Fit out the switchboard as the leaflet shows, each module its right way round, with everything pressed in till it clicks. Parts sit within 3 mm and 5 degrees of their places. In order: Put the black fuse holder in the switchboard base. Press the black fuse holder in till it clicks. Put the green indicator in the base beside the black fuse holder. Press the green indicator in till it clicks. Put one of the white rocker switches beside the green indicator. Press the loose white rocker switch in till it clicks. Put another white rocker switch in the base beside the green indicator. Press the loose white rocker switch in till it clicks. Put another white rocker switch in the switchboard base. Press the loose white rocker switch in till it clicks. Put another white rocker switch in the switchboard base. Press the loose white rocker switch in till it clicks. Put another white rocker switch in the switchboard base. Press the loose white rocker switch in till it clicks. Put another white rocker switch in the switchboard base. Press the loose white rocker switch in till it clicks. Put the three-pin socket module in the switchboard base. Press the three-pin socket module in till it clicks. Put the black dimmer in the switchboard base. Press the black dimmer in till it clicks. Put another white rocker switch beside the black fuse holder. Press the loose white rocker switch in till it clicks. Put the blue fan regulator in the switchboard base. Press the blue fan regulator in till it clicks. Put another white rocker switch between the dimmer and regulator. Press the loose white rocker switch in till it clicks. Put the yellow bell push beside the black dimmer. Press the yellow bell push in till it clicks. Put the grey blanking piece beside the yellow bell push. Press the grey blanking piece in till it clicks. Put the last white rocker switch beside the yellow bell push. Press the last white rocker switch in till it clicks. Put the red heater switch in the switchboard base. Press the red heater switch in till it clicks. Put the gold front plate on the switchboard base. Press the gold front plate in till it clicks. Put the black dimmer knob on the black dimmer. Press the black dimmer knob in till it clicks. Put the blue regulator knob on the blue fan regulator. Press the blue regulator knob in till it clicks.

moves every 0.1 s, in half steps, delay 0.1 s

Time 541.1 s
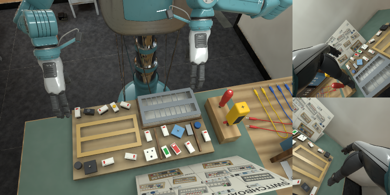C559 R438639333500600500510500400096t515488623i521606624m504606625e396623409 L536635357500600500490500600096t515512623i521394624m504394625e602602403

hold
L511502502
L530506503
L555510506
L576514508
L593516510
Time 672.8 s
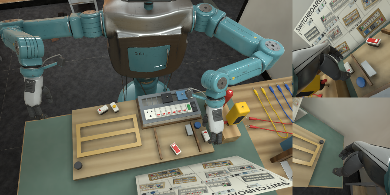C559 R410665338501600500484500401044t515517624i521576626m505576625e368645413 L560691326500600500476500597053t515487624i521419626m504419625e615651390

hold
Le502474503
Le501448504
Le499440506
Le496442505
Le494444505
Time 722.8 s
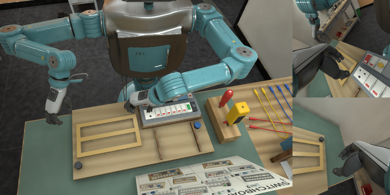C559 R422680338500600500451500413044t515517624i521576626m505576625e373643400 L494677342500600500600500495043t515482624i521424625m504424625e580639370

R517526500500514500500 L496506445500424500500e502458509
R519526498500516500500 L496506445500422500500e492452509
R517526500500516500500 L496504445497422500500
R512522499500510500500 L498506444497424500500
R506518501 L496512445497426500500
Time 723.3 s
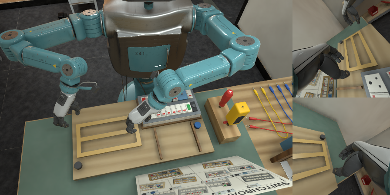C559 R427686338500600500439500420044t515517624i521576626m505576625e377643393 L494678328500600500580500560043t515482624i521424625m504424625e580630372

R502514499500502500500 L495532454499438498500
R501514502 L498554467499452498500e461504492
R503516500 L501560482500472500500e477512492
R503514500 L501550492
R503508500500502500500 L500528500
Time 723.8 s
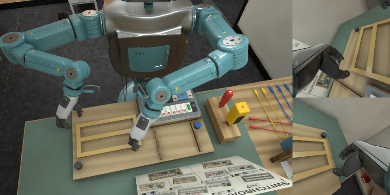C559 R427690338500600500438500421044t515517624i521576626m505576625e377644391 L493689319500600501548499588043t515482624i521424625m504424625e571628371

R500504500
R499500498500500500500
hold
hold
R500516500 L500516500
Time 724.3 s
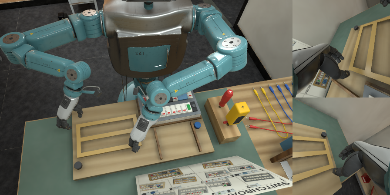C559 R428691338500600500438500422044t515517624i521576626m505576625e378645391 L493691319500600500548500588043t515482624i521424625m504424625e570629371

R500532500 L499532498
R500546500 L497546500
R502546499 L498546501
R504544499 L497544502
R508538497 L492538503e489514496
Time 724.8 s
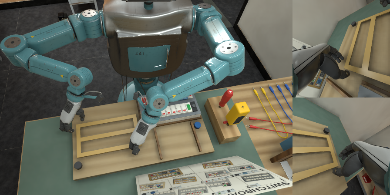C559 R428700338500600500438500422044t515517624i521576626m505576625e378648391 L493700319500600500548500588043t515482624i521424625m504424625e570634369

R512524496 L486524505
R515508494 L485508506
hold
Lt503500500i500499500
Rt504499500i501498500 L494508505t504500500i501498500
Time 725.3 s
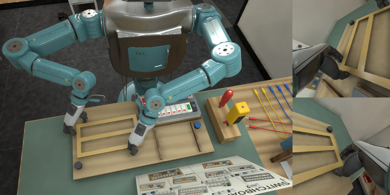C559 R430704337500600500438500422044t513518624i520578625m505576625e379649388 L491704320500600500548500588044t512483624i520425625m504424625e567635369

Ri502498500 Lt505499500m500499500
Ri502497500
R506500498t504499501 L494500505t506499501
R506488498t505499501 L494490505t507499501i501498501
R505470496i502496500e502480499 L494470502t508498501
R504448499 L496450501t506496500
R504432502i501494499 L497432502t504491499i499504499m500502500
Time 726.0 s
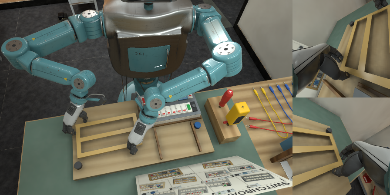C559 R430700337500600500437500422046t516516625i521579626m505576625e380648388 L491700320500600500548500588049t512486625i522422626m504423625e568634369

R506422501 L498420504500500500500t504486498i499508498m500503499
R523430508t501501500i501493499 L514428512t504485498i499508498m500504499e519456516
R554454525 L542454526t505488499m500502500
R578478537i500493499e547458452 L566478538t505492499i500503500
R587492539t500502499e557438449 L577492542t505494500i501502501m500498501
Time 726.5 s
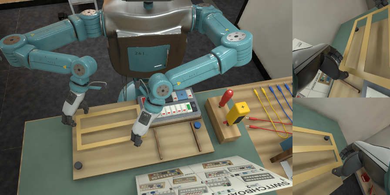C559 R436685340500600500437500422046t516516625i522578625m505576625e382641385 L497685323501600500548500588042t510483624i520425625m504427625e573625372

R588496541i500492499e570428450 L578496544t506496500i501501500e546492518
R588498544t500503499e581424454 L579498545t506497500m500498500e580494537
R588498541t500505500i500496500m500499500e591418461 L579496545t506497500i500501500e582496543
R588498541t500510499i500494499m500497499e600420470 L581498544t506497500m500499500e580502547
R587496542t501515498i500490499m500495499e602432476 L580496543e578502551
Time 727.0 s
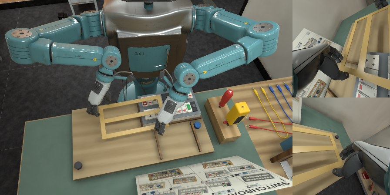C559 R458685350499600500438499422045t515517624i520579625m505576625e400624373 L519685334500600500548500588046t511485624i521424625m504425625e595623381

R585498543t502511498i500490499e605438483 L579498545t505496500e576506558
R587498542t502505499i501492499m500499500e608454487 L579498545e574510562
R588498541t502500500i501494499m500502500e605472486 L580498543e571514567
R586498541t502499501i501495500e602486489 L580500543t505495500e567518572
R583498540t502499501i500496500m500502501e596490495 L577498542
